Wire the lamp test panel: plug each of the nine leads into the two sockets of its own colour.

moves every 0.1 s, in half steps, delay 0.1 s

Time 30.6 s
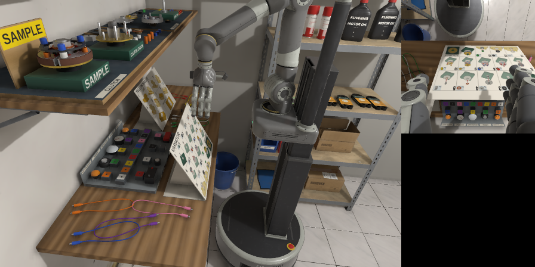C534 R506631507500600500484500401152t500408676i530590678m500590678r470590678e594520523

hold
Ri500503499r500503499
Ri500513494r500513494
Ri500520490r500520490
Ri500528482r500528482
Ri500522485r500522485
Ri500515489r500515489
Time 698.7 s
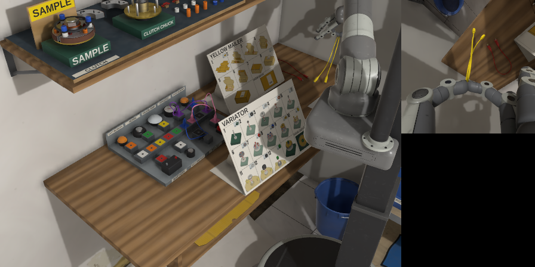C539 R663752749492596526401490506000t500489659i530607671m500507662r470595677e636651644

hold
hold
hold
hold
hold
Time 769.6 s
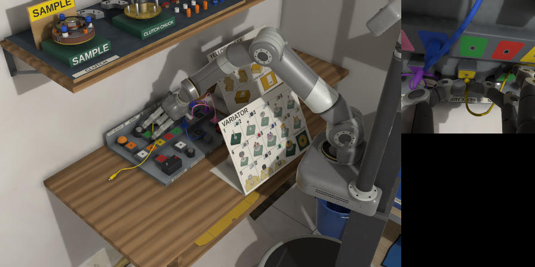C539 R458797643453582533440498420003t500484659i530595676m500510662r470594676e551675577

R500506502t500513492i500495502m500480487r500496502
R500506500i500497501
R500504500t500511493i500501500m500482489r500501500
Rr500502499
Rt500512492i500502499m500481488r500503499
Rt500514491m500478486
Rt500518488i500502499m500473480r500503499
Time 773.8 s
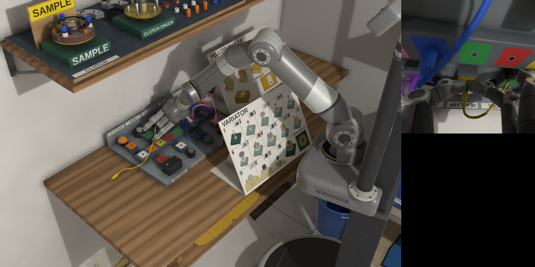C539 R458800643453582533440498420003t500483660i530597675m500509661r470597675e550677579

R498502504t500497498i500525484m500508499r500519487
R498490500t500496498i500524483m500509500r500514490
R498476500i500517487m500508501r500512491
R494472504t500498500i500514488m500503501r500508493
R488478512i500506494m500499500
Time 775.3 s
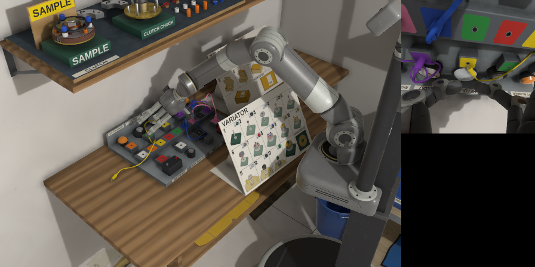C539 R455788645453582534440499420021t500477658i530625656m500521660r470625657e553672573

R450438458490514504500
R426462442472524506500e470522462
R418490428456534508500e456542480
R422508420446538508500e458546500
R434514418440542508500
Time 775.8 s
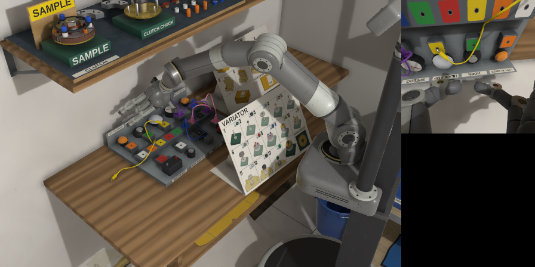C539 R439778629456586523424478439021t500476658i530625656m500521660r470625657e546679565

R448514418436544508500
R458516418434542506500
R464518416434542502500
R468520414434542500500
R470528410434542496500
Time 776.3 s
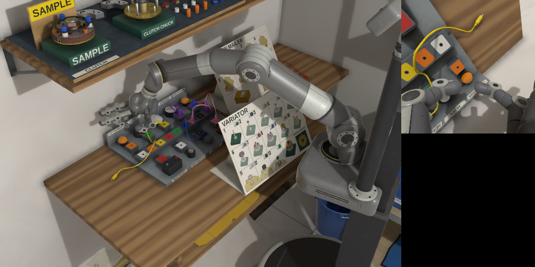C539 R426782604456589488411455497021t500476658i530625656m500521660r470625657e539688570

R472536410436542490500
R474548418440546486500e474546502
R478560428444548486500e476544498
R482564448456536492500
R488564474472520500500
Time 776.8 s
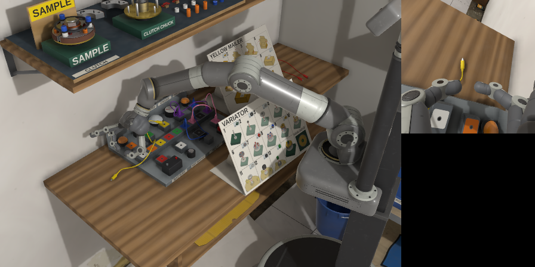C539 R419792582454580461417477551021t500476658i530625656m500521660r470625657e534698571

R496542494486508502500
R502516500
hold
hold
hold
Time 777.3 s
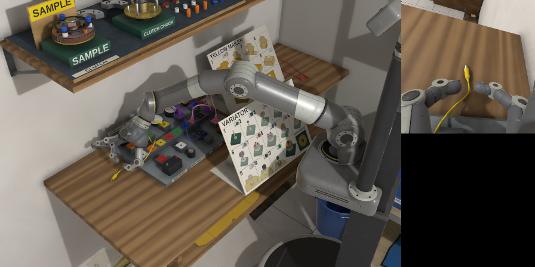C539 R418801578451575455422485561021t500476658i530625656m500521660r470625657e532703574

hold
R492512494
R484524488
R482532484
R482528486
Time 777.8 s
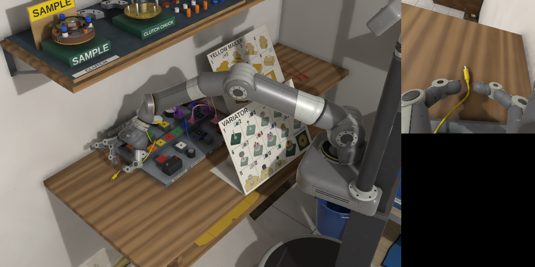C539 R416804577451575455422485561021t500476658i530625656m500521660r470625657e530706573

R484528486
R484526486
R488520490
R492512494
hold
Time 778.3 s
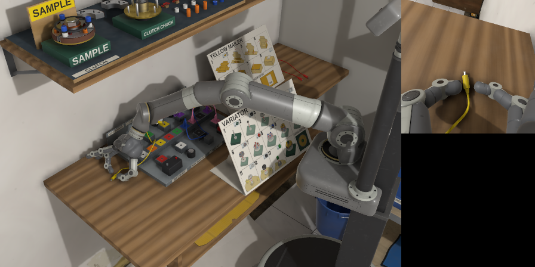C539 R412811573451575455422485561021t500477657i530625656m500521660r470625657e528714573

R498510498t500499502
hold
Rt500498503
Rt500502502m500496500
Rt500503502m500495500
Rm500495500
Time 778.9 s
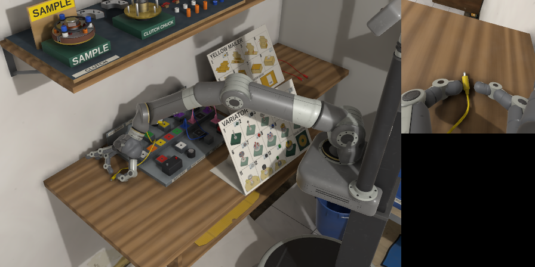C539 R412811573451575455422486561020t500478656i530625656m500521660r470625657e527714573

Rt500503501m500495500
Rt500502501m500495500
Rt500502501m500495500
R498510504t500502501m500495500
Rt500503501m500495500
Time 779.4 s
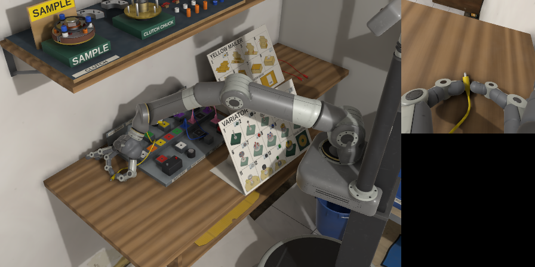C539 R411811573451575455422486561008t500482656i530625656m500513660r470625657e527714572

Rt500500501i500499501m500497498r500499501
Rt500505497i500494505m500489493r500494505
Rt500510494i500493506m500481487r500493506
Rt500513493i500493506m500479486r500493506
R500508502t500514493i500492506m500478486r500492506
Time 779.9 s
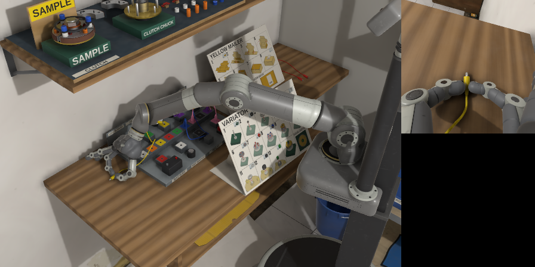C539 R411811573451574455422486561005t500483656i530620661m500511660r470620661e527715572

R500502502i500492506r500492506
R500496502i500492506r500492506
R500490502t500514492i500492505m500478485r500492505
R502482498i500492505r500492505
R502474498t500513492i500492505m500479486r500492505
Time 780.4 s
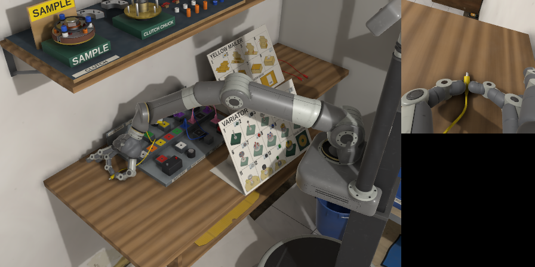C539 R411809573451575455422485561004t500483658i530609669m500510660r470610668e528713572

R500472498t500509495i500492505m500485491r500492505
R500480500t500506497i500492505m500489494r500492505
Rt500506496i500495503r500492504
Ri500498501
Ri500501499m500490494
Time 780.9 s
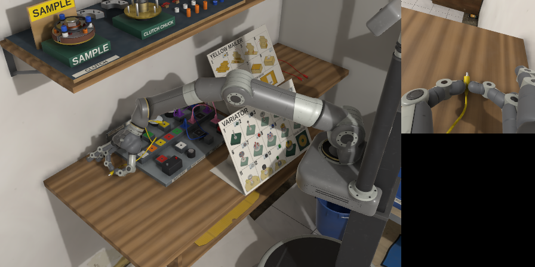C539 R411805573451575455422485561004t500483658i530599675m500510660r470599675e529710572

R500498500t500507496i500501499m500489494r500497501
R500482502500500502500i500500499m500489493r500497501
R502464502500498504500i500498501
R504446502500496506500i500497501
R504436502502496506500i500496501e514462492
